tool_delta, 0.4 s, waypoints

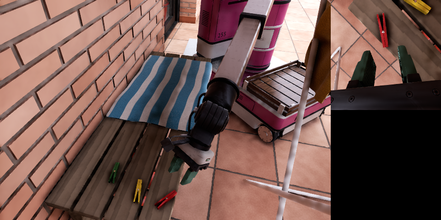R 43 547 372, -40 85 -33, -63 0 77, 40. Camera 623, 0 65 76, 100 0 0

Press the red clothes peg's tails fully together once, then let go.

R542497555500506499500
